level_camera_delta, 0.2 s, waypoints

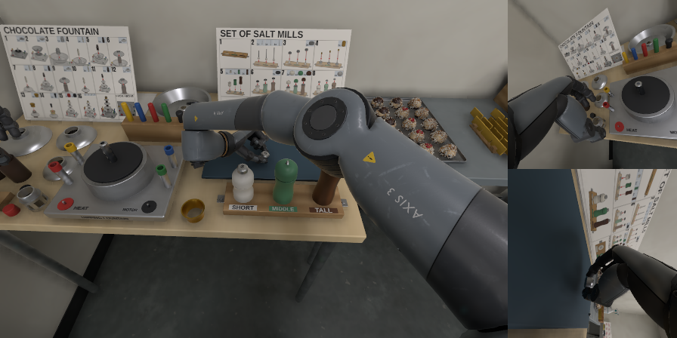R 32 498 499, 76 64 -5, 21 -18 96, 10, tips 17 27 123, 25 62 125, 6 45 64, -14 43 56. L -444 290 315, -1 100 0, 46 0 -89, 56, tips 17 -10 124, 27 -83 125, 6 -83 124, -13 -40 66. Base. Head 0 49. Camera 1396, 0 75 66, 100 0 0

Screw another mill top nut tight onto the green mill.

R500503500500500495490t501508499i500493498m500500500r500500500 L500500500500500500501t500500500i500501500m500499500r500500499 B500500500
